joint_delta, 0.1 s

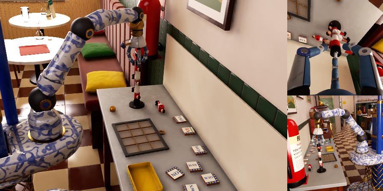R joints 0 30 22 66 -11 80 -48, 587 130 263, 10 3 -99, 36 93 6, 46, tips 0 -30 146, 27 15 146, -27 15 147. Torso joints 422. Base. Camera -140 -1165 841, 45 76 -46, 87 -49 4

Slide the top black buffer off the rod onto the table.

R500500500500500500500490t500507501i494497501m508496500 B500500500
